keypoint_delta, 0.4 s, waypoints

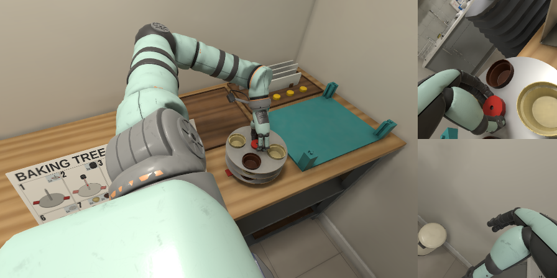R 575 229 -424, 0 100 0, 92 0 39, 81, tips 13 -10 103, 18 89 104, 3 90 105. L 142 490 406, 0 100 0, -26 0 97, 31, tips 13 -18 104, 18 -62 105, 3 -62 105. Base. Head 67 48. Camera 613, -2 75 66, 100 2 0

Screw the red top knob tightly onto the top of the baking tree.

R501500500t500500500 L500501500531499483469500521t500491499i500507499m500504500 B500500500
